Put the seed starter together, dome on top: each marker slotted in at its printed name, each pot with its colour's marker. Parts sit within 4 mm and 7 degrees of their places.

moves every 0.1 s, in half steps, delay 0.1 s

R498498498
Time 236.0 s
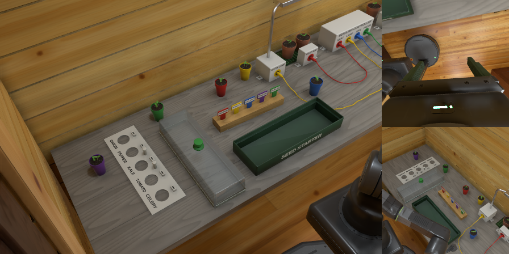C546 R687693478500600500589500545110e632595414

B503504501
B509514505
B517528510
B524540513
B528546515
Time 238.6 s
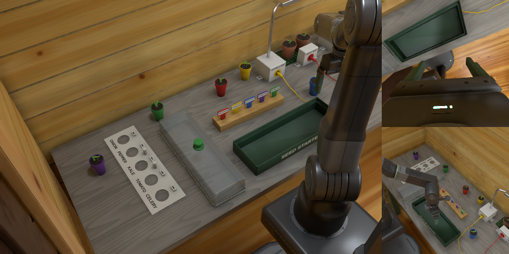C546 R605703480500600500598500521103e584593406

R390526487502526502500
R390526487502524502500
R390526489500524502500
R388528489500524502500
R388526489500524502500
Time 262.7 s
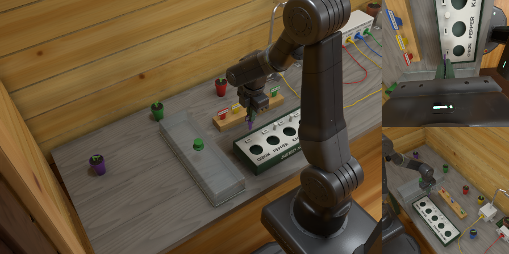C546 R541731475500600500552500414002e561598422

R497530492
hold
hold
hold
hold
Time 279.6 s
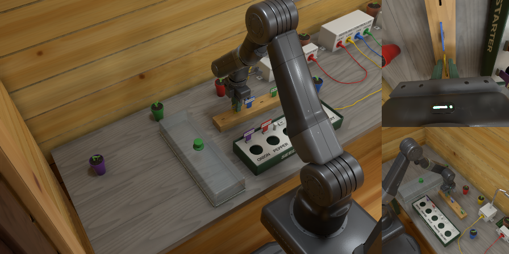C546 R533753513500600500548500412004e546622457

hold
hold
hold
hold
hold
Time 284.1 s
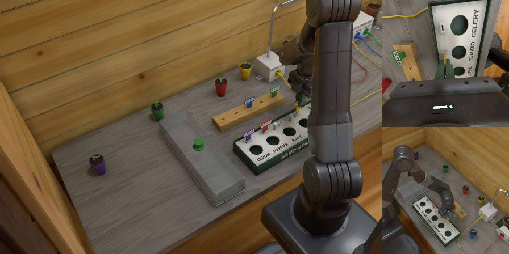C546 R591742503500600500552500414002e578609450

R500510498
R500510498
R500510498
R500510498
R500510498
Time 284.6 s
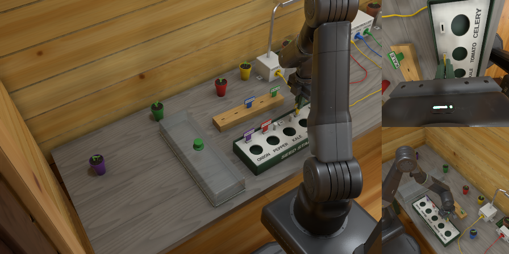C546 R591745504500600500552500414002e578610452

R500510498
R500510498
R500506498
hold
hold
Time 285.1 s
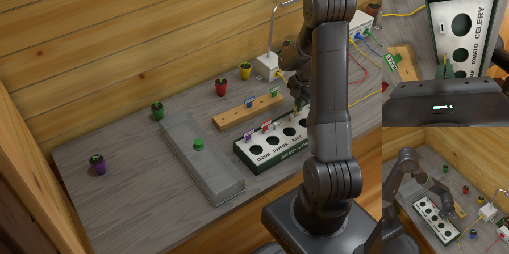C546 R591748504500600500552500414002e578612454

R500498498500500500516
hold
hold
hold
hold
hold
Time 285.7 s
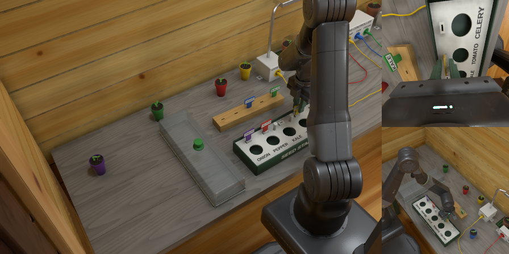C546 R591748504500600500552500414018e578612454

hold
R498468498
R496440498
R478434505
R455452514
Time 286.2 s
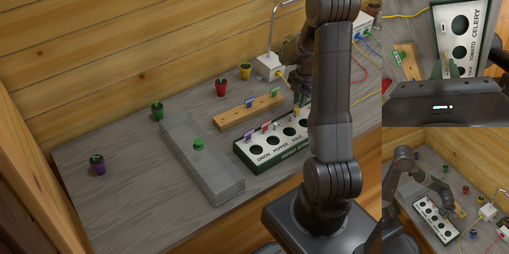C546 R590740504500600500552500414018e578609450

R427478527500502500500
R410502535
R400516538500504500500
R398520539
R398520539500504502500
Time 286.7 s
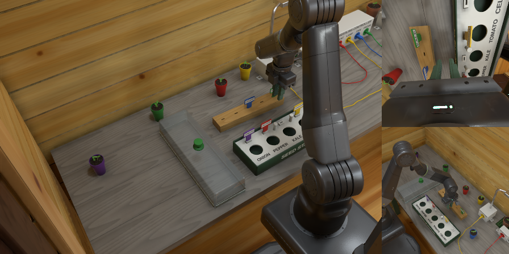C546 R569738512500600500550500413018e569609449

R402518536
R417514530502502500500
R438510522502502500500
R467504512
R490502503
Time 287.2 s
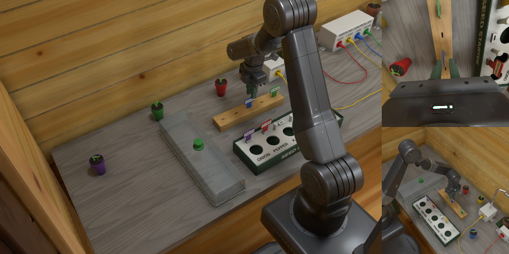C546 R547742520500600500548500412018e556617456

hold
hold
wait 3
R502522498
R502546500
R502552500
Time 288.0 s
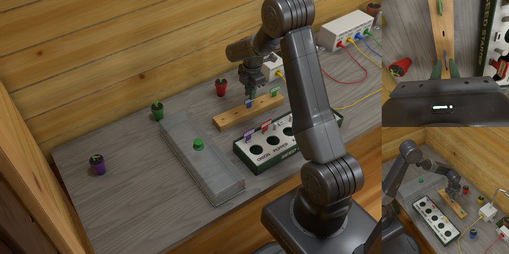C546 R547746521500600500548500412018e556618457

R500540500
R502520496
R500506498
hold
R500498498500500500482
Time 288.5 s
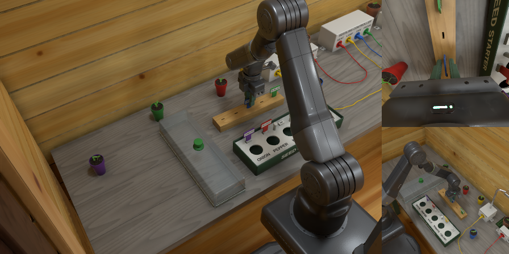C546 R547753521500600500548500412018e554623462

hold
hold
hold
hold
hold
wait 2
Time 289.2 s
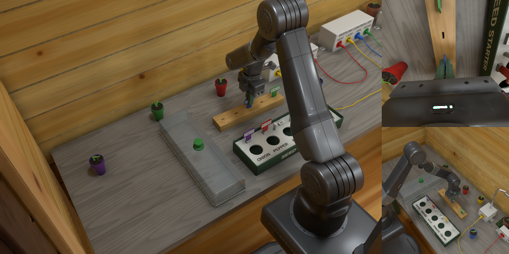C546 R547753521500600500548500412002e554623462

R500474498
R502446498
R504420498
R510412497
R535418494
R565434490
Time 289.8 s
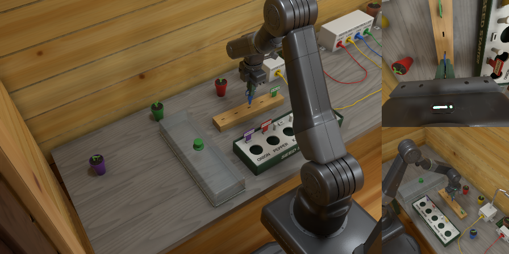C546 R548738521500600500548500412002e557615454

R593462487500498500500
R607486485500496500500
R613500484
R613500486500498498500
R615500484500498498500
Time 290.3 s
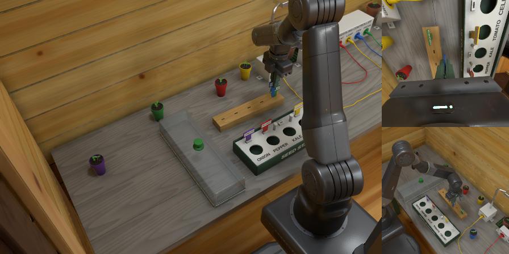C546 R571729518499600500549501413002e570609448

R615500484500496498500
R613504482
R605512485500498498500
R579526488500498500500
R545536492
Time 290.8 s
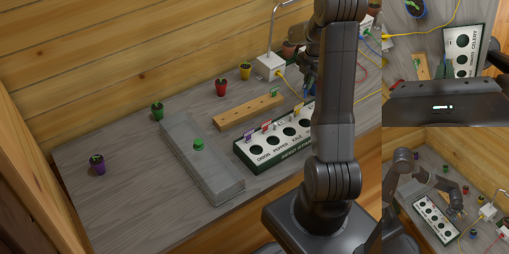C546 R601731514500600500551500414002e584608449

R518526496
hold
R500498498
hold
hold
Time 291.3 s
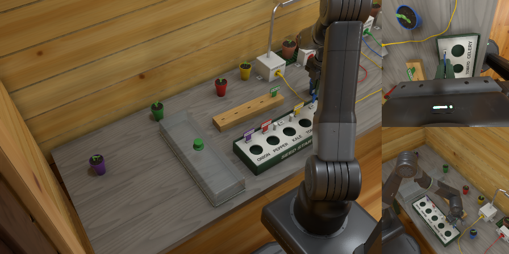C546 R608736514500600500552500415002e587611453

hold
hold
hold
hold
hold
R498498496
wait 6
R498500496
R498504496
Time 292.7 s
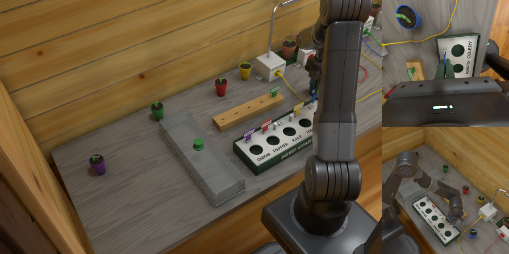C546 R607736514500600500552500415002e587611452

R498508496
R498510498
R498510498
R500510498
R500510496
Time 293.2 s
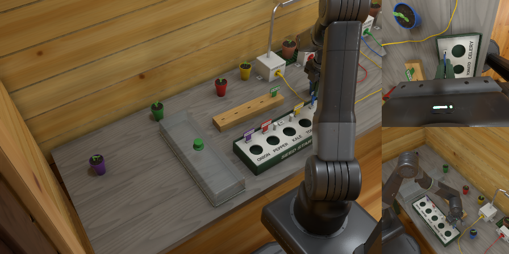C546 R607739514500600500552500415002e587612454

R500510496
R500510498
R500510498
R500510498
R498508498
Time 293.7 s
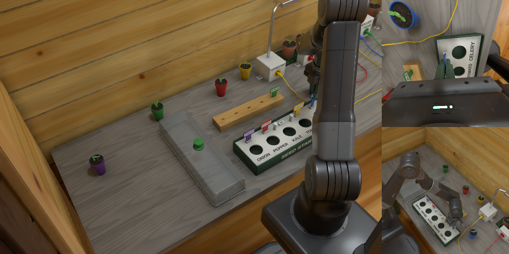C546 R607742514500600500552500415002e587613456

R498508498
R500510496
R500512496
R500510498
R500510498
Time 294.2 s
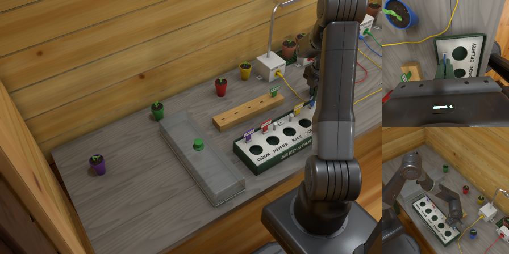C546 R607745513500600500552500415002e587614458

R500510498
R498508498
R498504498
hold
hold
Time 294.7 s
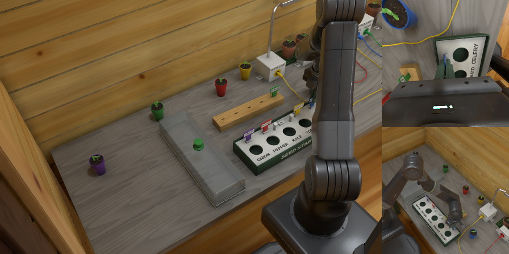C546 R607747514500600500552500415002e587616459

hold
R500498496500500500516
hold
hold
hold
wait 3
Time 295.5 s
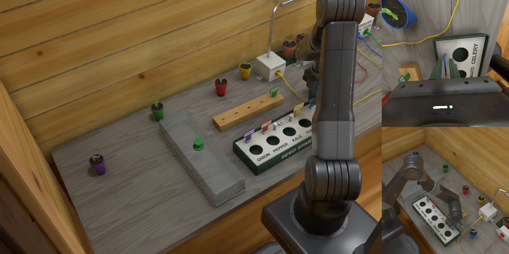C546 R607747513500600500552500415018e587616459

hold
hold
R500472498
R498446500
R489436505
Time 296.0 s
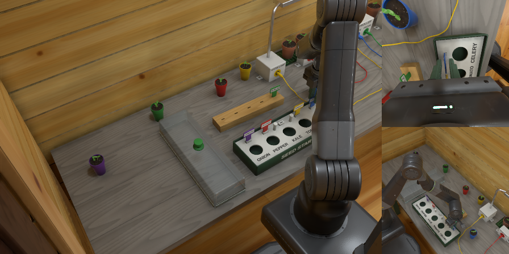C546 R607744514500600500552500415018e587615458

R473448513
R449474530500502500500
R431498545500504500500
R420514552500504500500
R418520552500504500500
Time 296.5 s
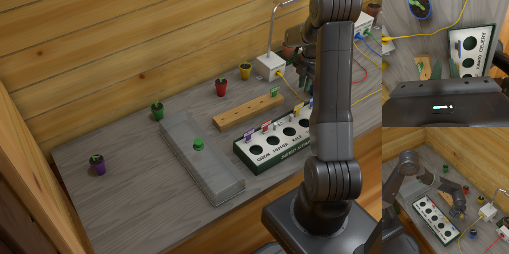C546 R595736521500600500550500414018e582612455

R418522552500504500500
R421520550
R436516540502502500500
R453510528
R475504513
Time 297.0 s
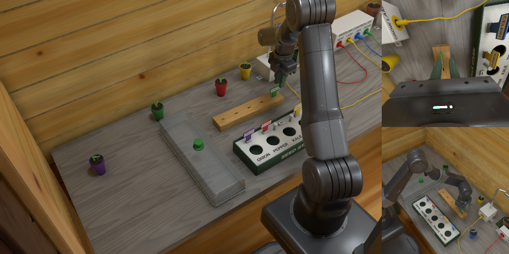C546 R576742534501600500548500412018e571621464

R492500503
hold
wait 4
R500498498500502500500
hold
hold
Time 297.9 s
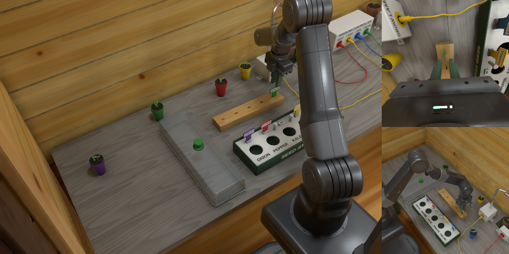C546 R574742535500600500548500412018e570622466

R500524498
R500548498
R500554498
R500538498
R502520498
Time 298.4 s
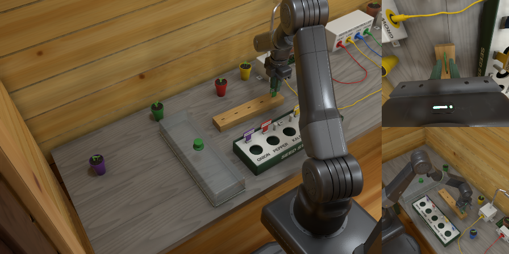C546 R574750536500600500547500412018e569626469

hold
hold
R498498498500502500482
hold
hold
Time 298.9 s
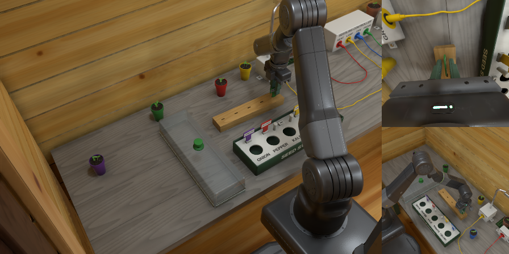C546 R574753536500600500547500411018e569628471

hold
hold
hold
hold
hold
hold
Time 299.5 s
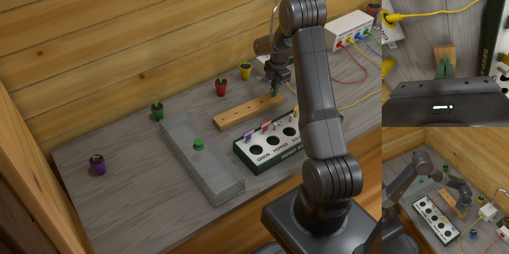C546 R574753536500600500547500411002e569628471

hold
R500476496
R500452496
R501434494
R501430488
R500426468500498500500
R499430442500496500500
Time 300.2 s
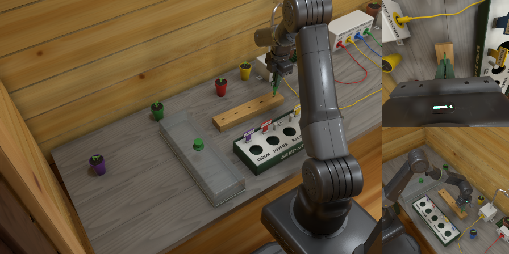C546 R574741535500600500547500411002e570621465

R499448422
R499470407500496500500
R498488402
R500498399500496500500
R500508399500496500500
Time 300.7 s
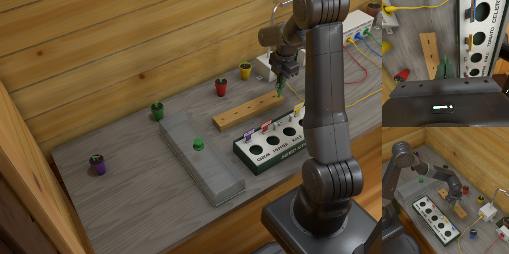C546 R574730514500600501549501413002e571607446

R499516405498496500500
R499526430
R501532456500498500500
R500522480
hold
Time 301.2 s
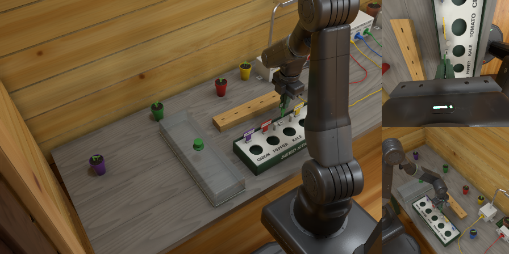C546 R574735494500600500552500414002e571603438

R500498498
hold
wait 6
R502500500
hold
hold
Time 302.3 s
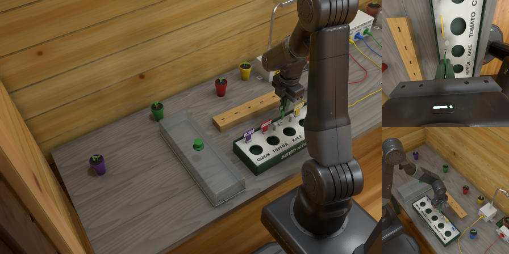C546 R574736493500600501552500415002e571603438

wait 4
R500502498
R498506496
R496510497
R498510496
R500510498
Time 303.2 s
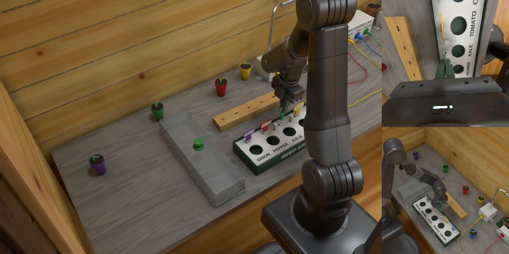C546 R574738493500600500552500415002e571603439

R500510498
R500510498
R500510498
R500512498
R500512498
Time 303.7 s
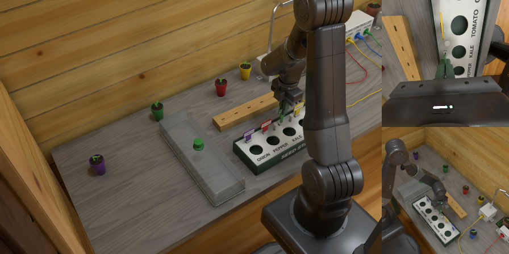C546 R574741493500600501552500415002e570605441

R500510498
R500510498
R500510498
R500510498
R502510498
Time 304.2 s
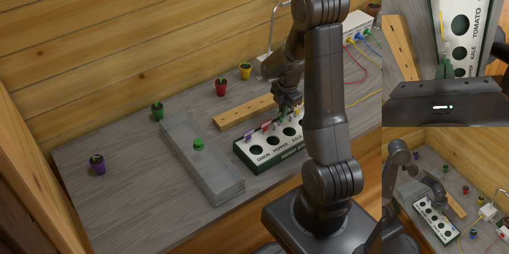C546 R574744493500600501552500415002e569606444

R502510498
R500510498
R500510498
R500510498
R500506498
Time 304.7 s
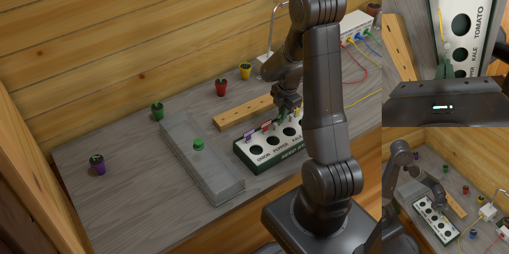C546 R574747493500600501552500415002e569608447

hold
hold
R500500500500500500516
hold
R500498498
hold
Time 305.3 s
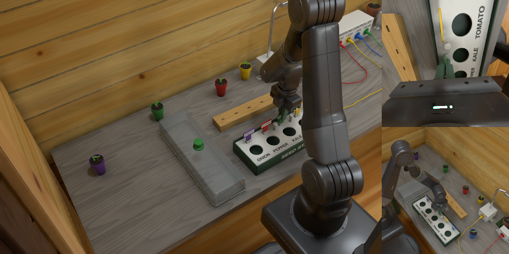C546 R574748493500600500552500415002e568608448

hold
hold
hold
hold
hold
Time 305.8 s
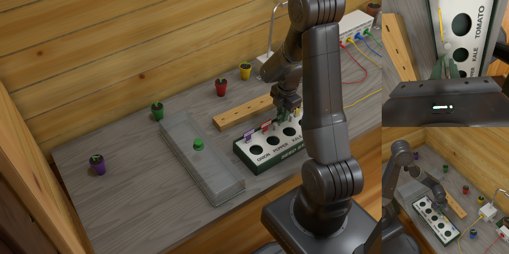C546 R574748493500600500552500415018e568608447

hold
hold
R500470498
R498444498
R478438503500492500500
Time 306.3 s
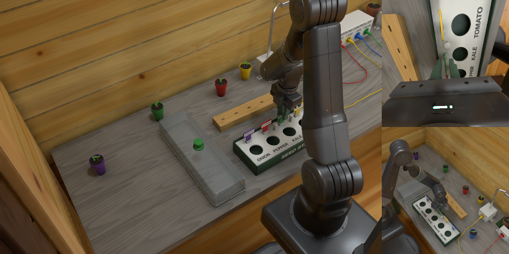C546 R574744493500600500552500415018e569607446

R455454508500482500540
R427472515500472500540
R408486519500466500540
R400498522500462500540
R400502522500462500540
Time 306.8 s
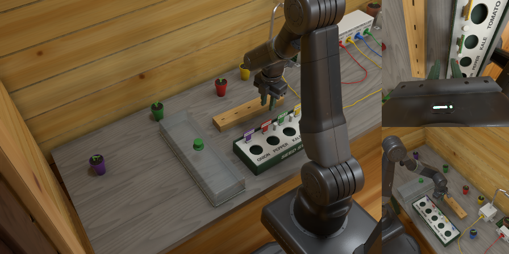C546 R557735497500600500569500428037e564604438

R400506520500462500520
R398506521500462500500
R400506520500462502500
R400506520500462502500
R400506520500462502500
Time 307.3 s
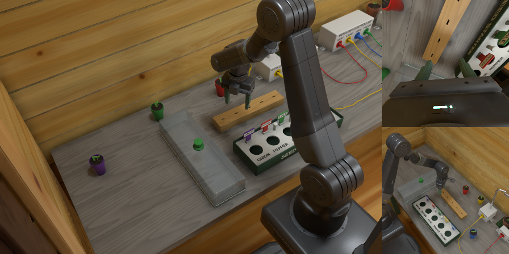C546 R530737503500600500590500457068e551610442

R400508520500462500500
R400508522500462500500
R400506522500462502500
R402506520500462502500
R402506520500462500500
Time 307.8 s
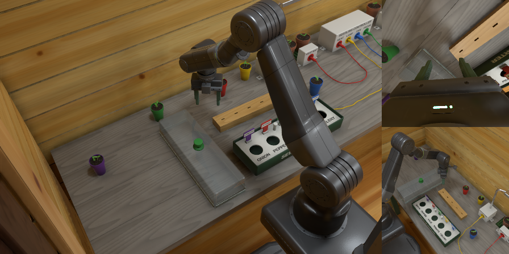C546 R503739509500600500600500491068e537619446

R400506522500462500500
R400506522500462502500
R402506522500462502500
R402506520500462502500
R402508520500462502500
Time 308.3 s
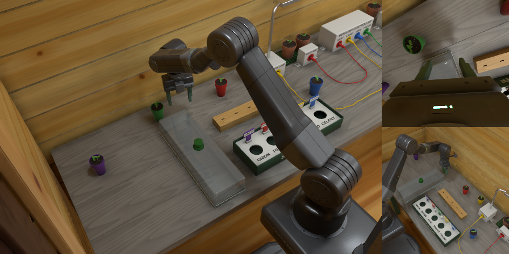C546 R476741514501600500597500526068e522631449

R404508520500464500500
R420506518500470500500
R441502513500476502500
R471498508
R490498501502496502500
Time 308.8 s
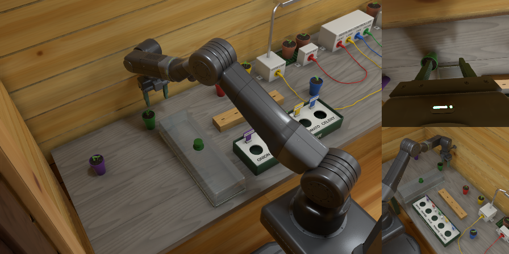C546 R455743519500600500586500552068e510648452

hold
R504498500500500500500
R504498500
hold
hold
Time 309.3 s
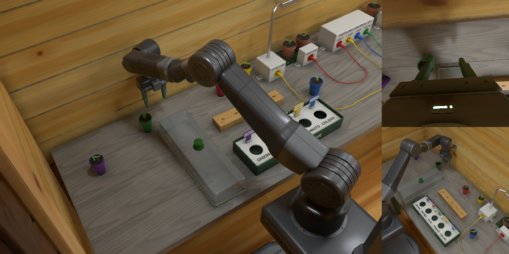C546 R454743519500600500585500552068e509649453

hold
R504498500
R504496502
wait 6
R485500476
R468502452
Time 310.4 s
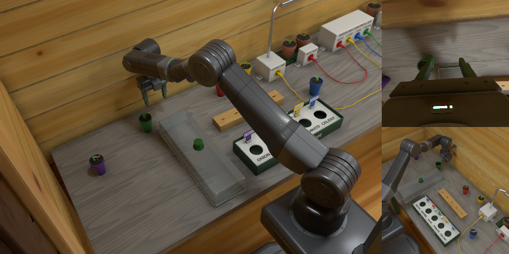C546 R454743519500600500585500552068e509649453

R456506435
R456512435
R466532452
R482550472
R495550491
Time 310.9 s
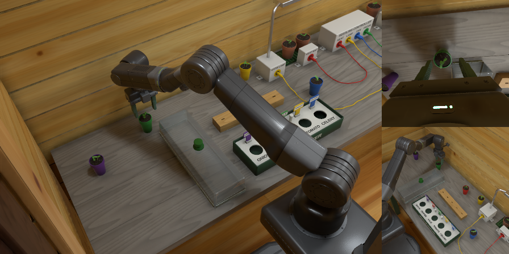C546 R444746505500600500585500552068e504649445

R502536498
R504518500
hold
hold
R502498500500500500482
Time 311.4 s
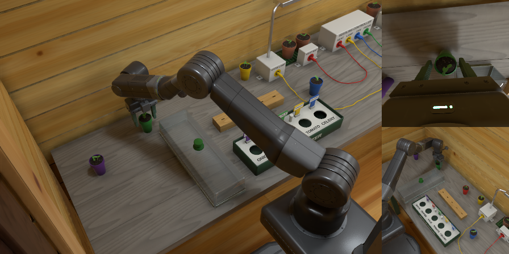C546 R443755504500600500585500552068e502653446

hold
hold
hold
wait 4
R502464500
R502428500
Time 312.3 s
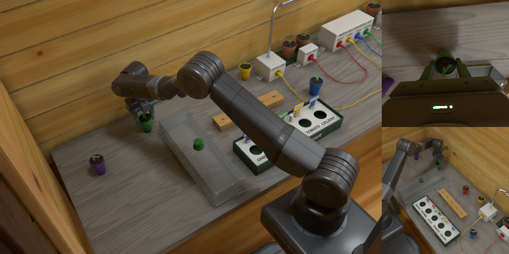C546 R443755504500600500585500552052e501653446

R504398500
R512392497
R537400493
R567420490
R593448487
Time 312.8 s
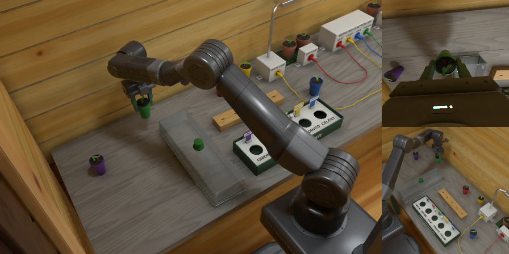C546 R446732503500600500585500552052e508640442

R607472483
R614484480
R614486480
R615486482
R615486482
